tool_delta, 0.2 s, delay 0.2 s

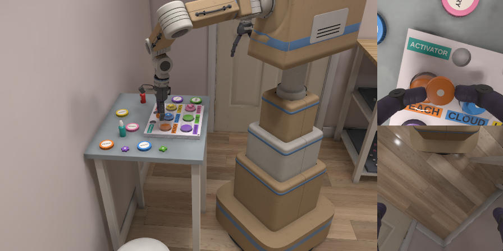R 269 621 1646, 1 100 -2, -84 0 -54, 126, tips 0 -74 146, 0 74 147. L -129 718 1173, -9 100 -2, -19 0 98, 28, tips 0 23 130, 0 -22 130. Base. Camera 1559, -1 54 84, 100 2 0

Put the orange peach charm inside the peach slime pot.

R500500500i500500500 L483476509500499502485t500498499i500503499
